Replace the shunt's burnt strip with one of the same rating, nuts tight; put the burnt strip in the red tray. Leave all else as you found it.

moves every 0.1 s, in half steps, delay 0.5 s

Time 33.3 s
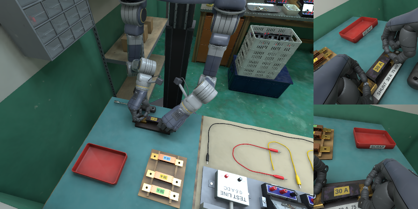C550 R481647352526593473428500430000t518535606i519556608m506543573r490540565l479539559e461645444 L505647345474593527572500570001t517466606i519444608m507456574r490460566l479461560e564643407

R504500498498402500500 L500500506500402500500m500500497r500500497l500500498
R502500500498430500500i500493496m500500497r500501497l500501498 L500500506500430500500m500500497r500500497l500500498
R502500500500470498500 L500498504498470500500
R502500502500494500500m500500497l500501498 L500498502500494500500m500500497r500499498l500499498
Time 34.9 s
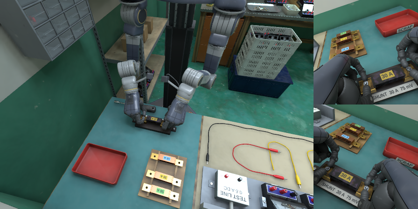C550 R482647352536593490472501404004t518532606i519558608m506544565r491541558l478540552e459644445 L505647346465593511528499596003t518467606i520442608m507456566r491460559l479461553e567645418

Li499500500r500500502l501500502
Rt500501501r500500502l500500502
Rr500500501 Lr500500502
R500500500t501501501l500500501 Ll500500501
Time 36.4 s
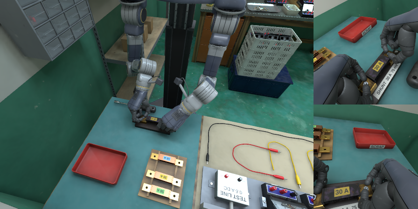C550 R481647351526593473428500431001t518535607i519558608m506543573r490540565l478539559e461645444 L505647346475593527573500569000t518464606i518442608m507456573r490460566l479461559e564642406

R500498500498406500500t501507497i502492497m500500497r500500497l501500497 L504500506500406500500t501493497i502508496m500500497r500500497l501499497
R500498498500402500500m500500497r500500497l501500498e459490470 L504500506500402500500m500500497r500500497
R500500498500400500500t500508497i501492496m500500497l500500498 L502500506500402500500i501508496m500500497l500500498
R502500498498408500500m500500497r500500497l500500498 L500500506498408500500m500500497r500500497l500500498
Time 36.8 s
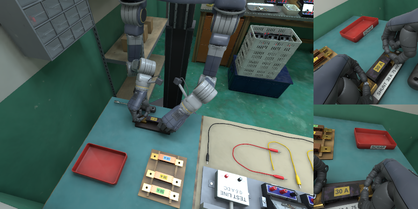C550 R481647351527593474430500429000t518534606i519556608m506543574r490540566l478539560e461645444 L505647345474593526570500572000t518465606i519444607m507456573r490460566l479461559e564643407

R500498500498444500500 L500498504498442500500m500500497l500500498
R500498500500480500500m500500497r500501497l500501498
R500500502 L500500502500496500500m500500497r500499497l500499498
Rt500508495m500500497r500501498l500501498
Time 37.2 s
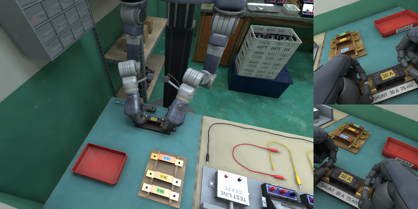C550 R482647351537593497489501401000t518535606i520555608m506544570r490540562l479539556e457644443 L505647345463593505511499599000t518464606i520444608m507456569r490460562l479460556e567645419

hold
Rm500501498r499501498 Lt500493496m500499499r500499499l500499499
hold
R500500502500516500500t500504498i501496498r500501500 L500500502500516500500t500496498i501504498
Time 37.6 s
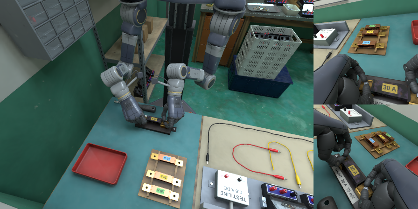C550 R482647352535593512533500406000t518535607i519555608m506544567r490540559l479540554e449640435 L505647345465593487468501595000t518465606i519444608m507456566r490460559l479460553e565645418

R500500504500544500500t500500501i500499500m500499501r501499501 L500500502500544500500t501500500i500501500m500501501r500501500l500501501
R500500506500570500500t500499500i500502500 L500500500500570500500t500502500i500498500
R500502506500588500500t500497500i499503500 L500500500500590500500t500503500i500497500
R502502506500598500500t500496501i499504500 L498500500500598500500t500504500i500497500
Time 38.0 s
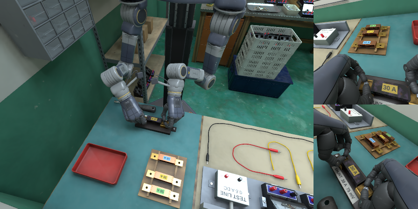C550 R482647352535593512533500406000t518535607i519555608m506544564r490542557l478541552e449640435 L505647345465593487467500594000t518465606i519444608m507455563r490459557l478459551e565645418

R504500506500600500500 L496498498500600500500t500501500
R502498504500596500500t500497500i500502500 L496498498498598502500
R502498502498562502500 L498496498498564504500i499498500m500500502r500500502l501500501
R502498500498524502500t500499499i500501499m500500501r500500501l500500501 L500496500500524502500m500500506r500500504l500500503
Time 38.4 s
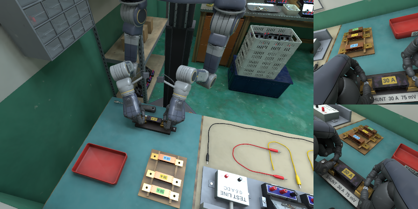C550 R481647352537593498494501400001t518534607i518557608m506544564r491541557l478541552e455643441 L505647345463593503506500600001t518466606i518443608m507456564r490459557l478459552e567645420

Rt500502499m500500504r499500503l500499503 Lr500501504l501501503
Ri500501500r500499502l500499502 Lm499500506r500500506
Rt500502500r500500502 Lm499500504l500500502
Rl500500501 Lt499500500l500500502
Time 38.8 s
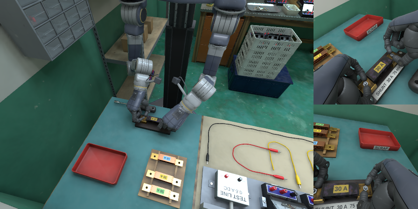C550 R481647352527593474430500428007t518530607i518560608m506543564r491541557l479541552e462645445 L505647345473593526570500572004t518467606i518440608m507456564r490459557l478459552e565643409

Rt500505500i501495500m500500506r499500506l501499506 Lt499495501i501506500m500500503r500500503l500501504
R500500502502498500500i500495500 L500500502500498500500r500500502l501501503
R502500502502496500500t500504500i500495500 Lt500496500
R500500502t500497500i500495500 L500500502498498500500t500503499i500506499
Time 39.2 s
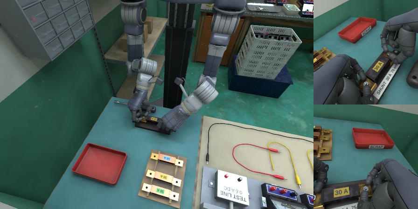C550 R481647351525593472427500432006t518532606i518561608m506543568r491540560l478540554e461644444 L505647346474593527573500568004t518467606i518438608m506456571r490460563l479460555e564642406

R500500502500498500500t500498500i500498499 L500500502500496500500t500502498i500502498
Rt500502498i501496497m500500499r500500499l500501498 Lt501498498i501505497m500500498r500500498l500500499
R502500502500478500500t500506497i501494496m500500497r500500497l500500497 L502500504500480500500t501494497i501507495m500500497r500500497l500500497
R502500500500440500500t501507497l501500497 L504500504500442498500t501493497m500500497l501500497
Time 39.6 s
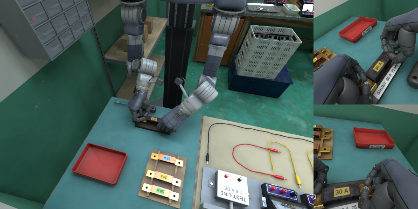C550 R481647351525593473427500431000t518535606i518557608m506543573r490540565l479539559e461644443 L505647346474593527573500569000t517464607i519443609m506457574r490460566l479461559e564642406

R500500500500414500500t501507497i502492496m500500497r500500497l501500497 L504500506500414498500t501493497i502508496m500500497r500500497
R500500498500404500500m500500497r500500497e470496487 L504500506500402500500m500500497r500500497l501499498
R502500498500402500500m500500497l500500498 L504500506500400500500m500500497l500500498
R504500498498400500500m500500497r500500497l500500498 L502500508500402500500m500500497r500500497l500500498
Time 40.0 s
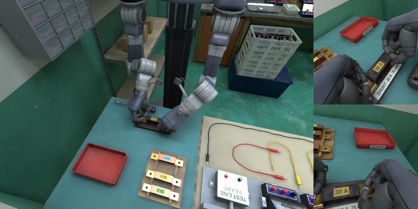C550 R481647351526593475430500429000t518535606i519556608m506543573r490540565l479539559e461644443 L505647345473593526570500571000t517465606i519444608m506457573r490460565l479461559e564643407

R504498498498418498500 L500500506498420500500m500500497r500500497l500500498
R502498500498460498500t501507497m500500497r500501497l500501498 L500498504498458500500
Rt501506497i500494496m500500497l500501498 Lm500500497r500499497l500499498
Rt500506497i500495497r500501498
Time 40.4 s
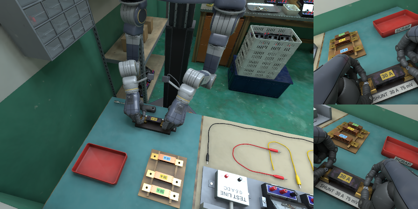C550 R481647352536593496487501401000t518535606i520556608m507543569r490540561l479539555e459644444 L505647345463593505513499599000t518465606i520444608m506456569r490460562l479460555e567645418

Ri500494497m500501498r500501498l500501499
Rt500504498i500496498l500501499 Lm500499498r499499499l500499499
R502500502500502500500t500502499i500497499 L500500502500504500500t500494497i500507496m500499499
R500500504500526502500t500501499i500499499r500500501 L500500502500526500500t500498499i500503499r500499500
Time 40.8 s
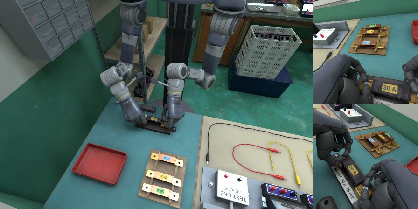C550 R481647352535593512533500406000t518535606i520555608m507543566r490540558l479540553e449640435 L505647345465593487467500594000t518465606i520445608m506456566r491460559l479460553e565645418

R500500506502554502500t500499500i500501500m500499501l500499501 L500500502500554500500t500501500i500499500m500501501r501501500l500501501
R502500506502578500500t500498500i500502500 L500502500500578500500t500502500i500498500
R502500506500594500500t500496501i500503500 L498502500500594500500t500504500i500497500
R500500506500600500500t500497500 L498500498500600500500t500502500i500497500
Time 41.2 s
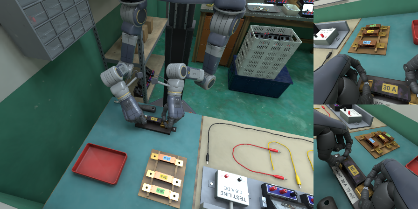C550 R482647352536593512532500405000t517535606i519555608m507544563r490542556l478541551e449641435 L505647345465593488467500595000t518465606i520445608m506456563r490459557l479459551e565645418

R500500504500600500500t501500500 L498498496500602502500
R502498502498584502500t500501500 L498496498498586502500i500498500m500500501r500500501
R500498502498546502500 L500496500498546502500i499498500m500500505r499500503l500500502
R500498502i500502500m500500504r500500502l501500502
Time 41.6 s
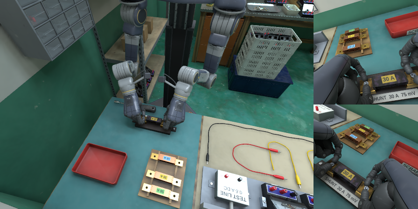C550 R482647352537593496487501401002t517533606i519557608m507543564r490541557l478540552e456644442 L505647345464593505513499599001t518466606i520443608m506456564r491459557l478460552e567645419

R502498502500502500500 Lr499500503
L500498502500500500500r500500502l501500502
Rr500499502l500500501
Rt501500500r500499501l500499501
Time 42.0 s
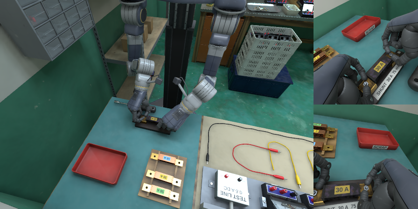C550 R481647351526593474429500430004t517532606i519559608m507543564r490541557l478540552e461645444 L505647345474593526572500570004t518467606i520440608m506457565r491459557l478460552e564643408

Li500499499l500501500
R500498502t501505500i500495500m500500506r500500506l501499505 Lt500496500i500505499m500500505r500500505l500501504
R500498502500498500500t500505500 L500500502500498500500i500505500
Ri500495499
